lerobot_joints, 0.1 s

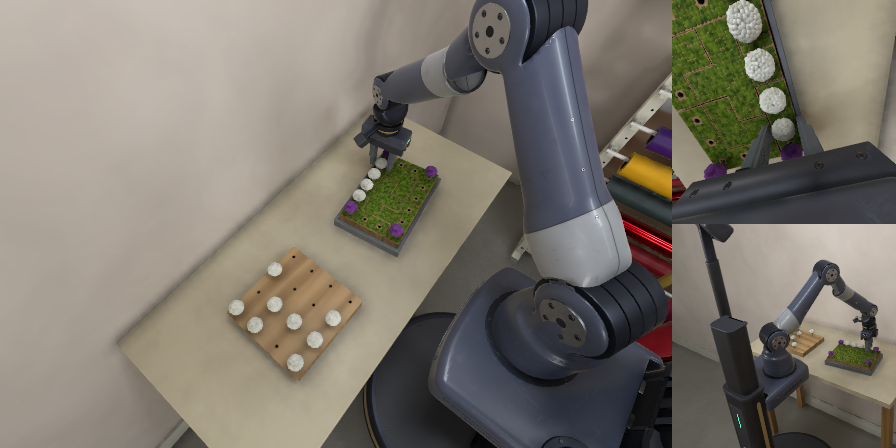R joints 25 56 77 0 47 57, 525 -213 68, 0 0 -100, 99 13 0, 37. Torso joints 540. Base. Camera 228 332 770, 33 -40 -86, -78 -63 -1
{"j1.pos": 24.7, "j2.pos": 56.0, "j3.pos": 77.1, "j4.pos": 0.2, "j5.pos": 46.9, "j6.pos": 57.5, "grip.pos": 34, "t1.pos": 539.6, "forward.pos": 0.0, "left.pos": 0.0, "turn_left.pos": 0.0}

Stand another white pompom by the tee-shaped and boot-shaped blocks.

{"j1.pos": 24.7, "j2.pos": 56.0, "j3.pos": 77.1, "j4.pos": 0.2, "j5.pos": 46.9, "j6.pos": 57.5, "grip.pos": 39, "t1.pos": 539.6, "forward.pos": 0.0, "left.pos": 0.0, "turn_left.pos": 0.0}
